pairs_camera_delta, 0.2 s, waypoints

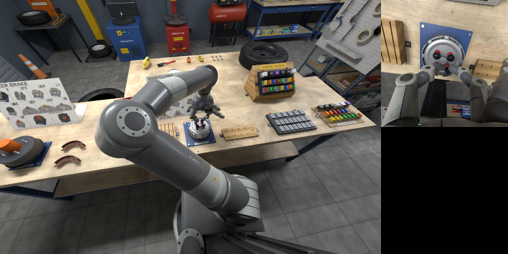R 61 -49 766, 0 57 82, 96 -23 16, 19, tips 0 -22 176, 30 125 157, 0 20 178, -30 124 157. Camera 746, 0 -58 -82

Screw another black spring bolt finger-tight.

position x=-7 y=+7 z=-5 rotation rx=+0.0 ry=-15.6 rz=-22.0 thumb thumb_x=+0 thumb_y=+0 thumb_z=+0 index index_x=+0 index_y=+0 index_z=+0 middle middle_x=+0 middle_y=+1 middle_z=+0 ring ring_x=+0 ring_y=+0 ring_z=+0
